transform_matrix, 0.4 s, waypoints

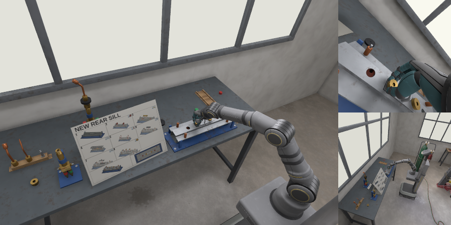R 623 141 93, 1 1 -100, 99 -14 1, 15, tips 9 23 104, 19 48 105, 4 54 106. Base. Camera -41 746 960, 63 -39 -67, -48 -88 7
matrix: 0.135 0.991 0.007 0.623 0.991 -0.135 0.005 0.141 0.006 0.007 -1.000 0.093; gripper: 0.015; thumb: 0.009 0.023 0.104; index: 0.019 0.048 0.105; middle: 0.004 0.054 0.106
base: 0.000 0.000 0.000

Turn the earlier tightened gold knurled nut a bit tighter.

matrix: 0.202 0.979 0.007 0.623 0.979 -0.202 -0.002 0.140 -0.001 0.008 -1.000 0.094; gripper: 0.001; thumb: 0.021 0.053 0.091; index: 0.017 0.037 0.100; middle: 0.004 0.038 0.098
